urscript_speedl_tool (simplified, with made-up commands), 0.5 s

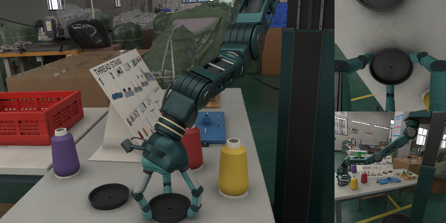R -20 390 589, 0 100 0, 85 0 52, 83, tips 0 -48 152, 44 25 152, -44 25 152. Base. Camera 1145, -2 30 95, 100 6 0

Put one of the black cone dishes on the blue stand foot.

speedl(in_tool([0.000, -0.001, -0.053, 0.00, 0.00, 0.00]), a=5)
rq_move(138)
set_thumb([0.000, 0.000, 0.000])
set_index([0.000, 0.000, 0.000])
set_middle([0.000, 0.000, 0.000])
set_base([0.000, 0.000, 0.000])
